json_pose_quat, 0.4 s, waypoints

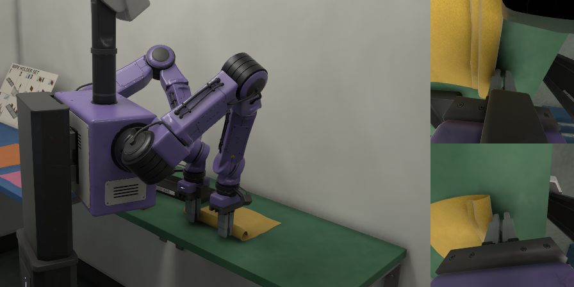R 375 -109 20, 0 0 -100, -96 -28 0, 10. L 336 21 20, 0 0 -100, -96 -29 0, 10. Base. Camera -408 -1341 724, 49 82 -29, 87 -50 5
{"right": {"position": [0.375, -0.109, 0.020], "rotation": [0.001, -0.801, 0.598, -0.001], "gripper": 0.010}, "left": {"position": [0.336, 0.021, 0.020], "rotation": [0.001, -0.803, 0.596, 0.000], "gripper": 0.010}, "base": [0.000, 0.000, 0.000]}

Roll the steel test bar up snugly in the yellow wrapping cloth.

{"right": {"position": [0.419, -0.096, 0.042]}, "left": {"position": [0.380, 0.034, 0.042]}}
